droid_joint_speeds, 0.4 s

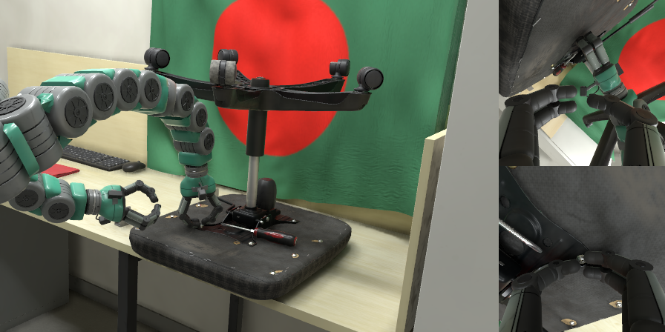R joints 16 21 -7 10 3 23 -134, 817 -318 71, 12 -7 -99, -64 76 -14, 3, tips 0 -11 130, 12 10 131, -12 9 131. L joints -30 16 -12 30 5 -24 -114, 682 -267 157, 75 -65 -13, 57 53 63, 12, tips 0 15 129, 12 -14 130, -12 -14 130. Camera -406 -931 591, 90 36 -25, 39 -92 7

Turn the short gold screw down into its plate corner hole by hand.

[-0.20, 0.01, 0.16, 0.00, -0.13, 0.01, 2.19, 1.00, 0.000, 0.003, -0.004, 0.000, -0.005, -0.002, 0.000, 0.001, -0.004, 0.00, 0.00, 0.00, 0.00, 0.00, 0.00, 0.00, 0.90, 0.000, 0.000, 0.000, 0.000, 0.000, 0.000, 0.000, 0.000, 0.000]
